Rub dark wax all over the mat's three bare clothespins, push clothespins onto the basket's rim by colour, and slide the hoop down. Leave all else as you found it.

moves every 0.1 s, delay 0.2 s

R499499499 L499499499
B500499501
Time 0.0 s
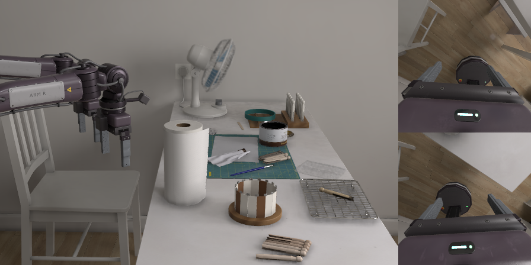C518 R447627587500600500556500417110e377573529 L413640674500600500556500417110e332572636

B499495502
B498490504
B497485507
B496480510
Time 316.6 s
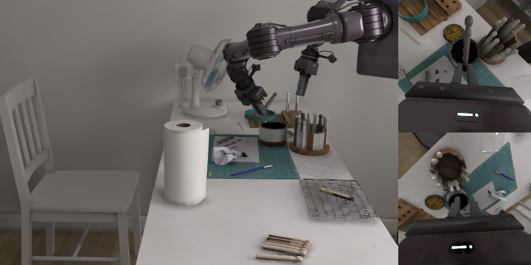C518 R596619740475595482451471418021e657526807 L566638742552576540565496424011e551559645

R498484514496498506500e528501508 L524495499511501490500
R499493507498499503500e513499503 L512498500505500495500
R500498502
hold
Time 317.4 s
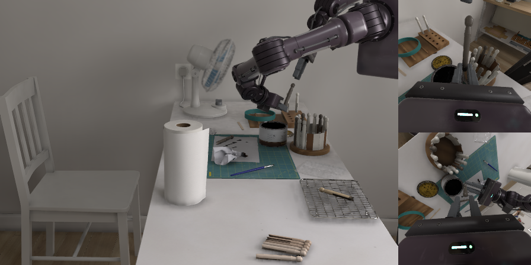C518 R594607751462588471461456419021e679526814 L583634742569548553561500421011e555567636

R498506497497507497500
R494513493494513495500
R491521491495510496500
R489527490
R487532489
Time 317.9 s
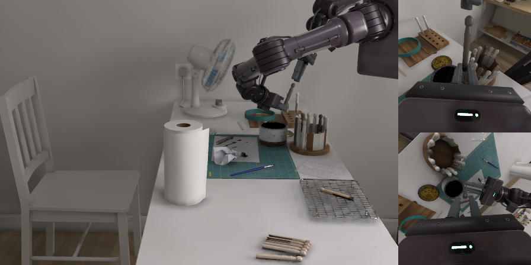C518 R593610749462588470452454425021e675528814 L583634741569549553561500421011e555567636

R486534488
R489530489e477515493
R492522491e483511494
R495513495e488508495
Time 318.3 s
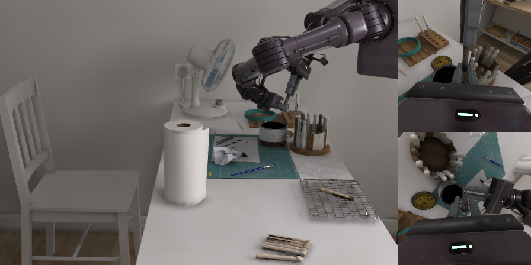C518 R587624745463588470448454428021e664535812 L583634742569548553561500421011e555567636

R498507498500500500479
L502499501501501500500
L503497502
hold
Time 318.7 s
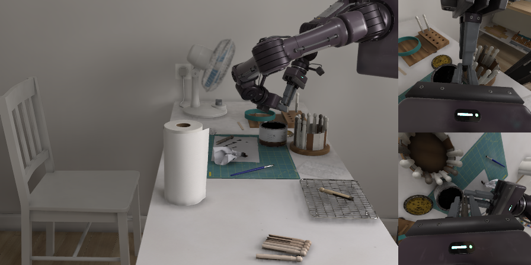C518 R584631742463588470449454428021e659538810 L583635741569549553561499421011e555566636

hold
hold
L503497501501500500515
hold
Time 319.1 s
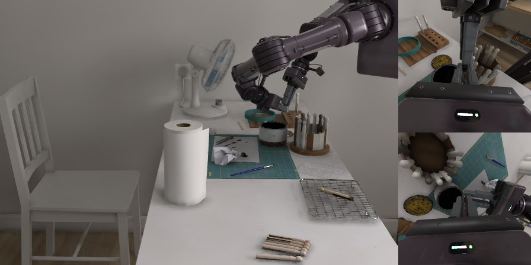C518 R584631742463588470449454428013e659539810 L583635741569549553561500421011e555566636

hold
hold
hold
hold
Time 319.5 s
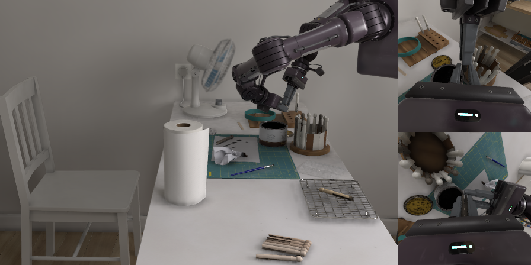C518 R584631742463588470449454428013e659539810 L583635741569549553561500421024e555567636

L500498499
L497496497
R502499499 L493493493
R504499497501499500500 L484488486
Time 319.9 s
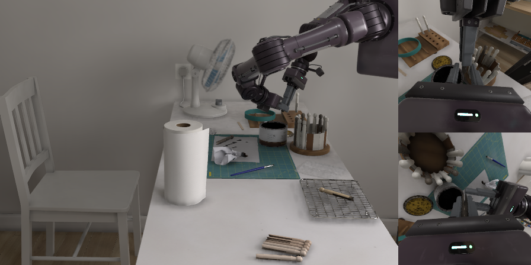C518 R584631742463588470448454428013e659539810 L583634741569548553561500421026e555566636

R507500494504497498500 L477483481
R514500486509493495500 L481485484
R523500478513488492500 L489491490
R531501470516484488500 L496496495
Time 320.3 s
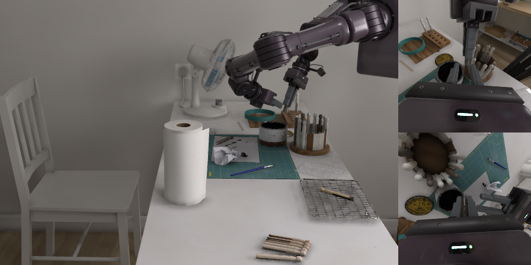C518 R586632740466590473450458424013e657538809 L575628735569548554561501421026e555563632

R535501467518482485500e451481453
R533500471517483486500e457483451
R526499477513486488500e468491457
R518499486507491492500e482495472
